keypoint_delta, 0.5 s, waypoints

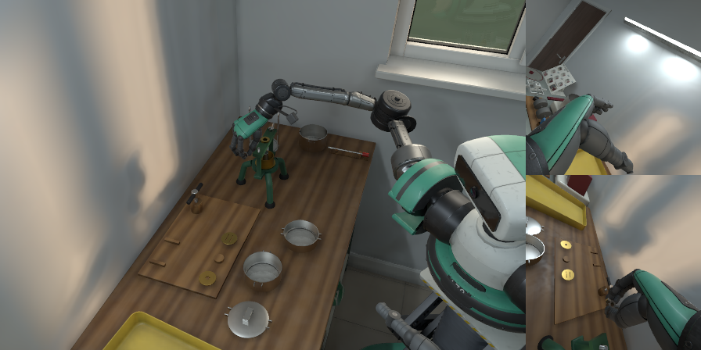R -52 827 1085, -11 99 6, -87 -6 -49, 9, tips 15 34 124, 23 56 125, 6 60 125, -10 43 56, -22 42 51. L 126 528 307, -73 4 68, 68 15 72, 96, tips 15 12 123, 21 -106 124, 4 -106 125, -13 -107 122, -28 -104 102. Base. Camera 1068, 0 64 76, 100 0 0

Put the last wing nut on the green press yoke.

R513489572517500486535504490t500507498i500498500m500496498r500500501l500499501 L500499500502502500501502500 B500500500
